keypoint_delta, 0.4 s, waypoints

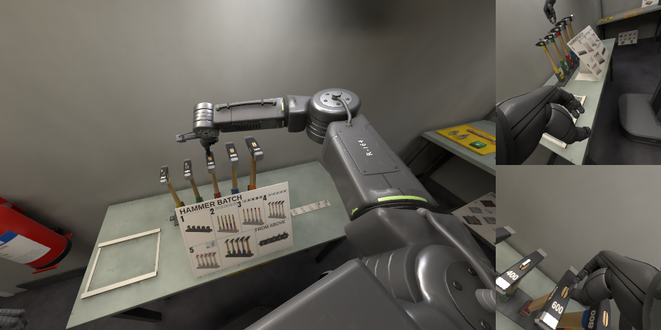R -144 390 472, 0 100 0, -29 0 96, 3, tips 13 28 104, 13 49 105, 5 38 53, -9 36 47, -19 36 43. L -521 525 -10, 31 92 -23, -50 -4 -86, 23, tips 13 -21 105, 20 -58 105, 5 -57 105, -8 -34 55, -18 -33 49. Base. Head -25 44. Camera 761, 0 70 72, 100 0 0

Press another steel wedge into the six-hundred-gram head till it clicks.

R500503500498500505501500496t501514496i502486494r500500500l500500500 L501499500498501496502501504t500500500i500500500m500501500r500500500l500500500 B500500500
